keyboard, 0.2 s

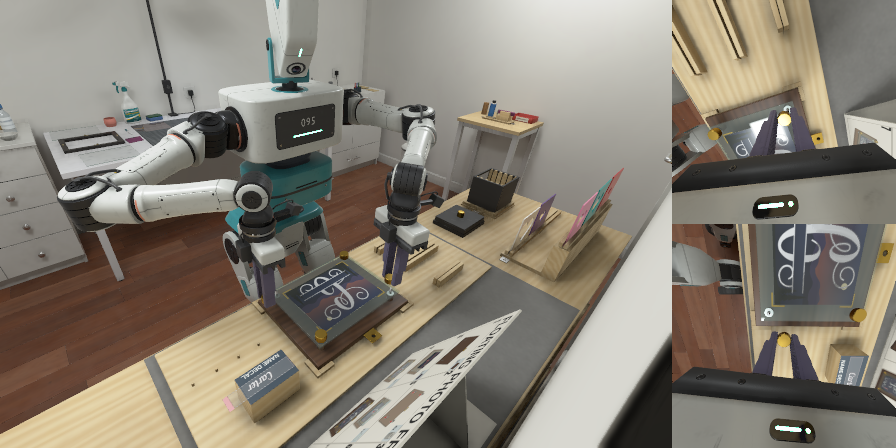R -139 533 535, 0 100 -1, 55 -1 -83, 24. L 152 531 611, -1 100 2, 52 2 -85, 24. Base. Camera 626, 2 53 85, 100 -3 0

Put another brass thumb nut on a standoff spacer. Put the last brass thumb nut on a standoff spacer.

R> d7 r6 w33 q23 x23 L> a5 f2 s17 q17 x23
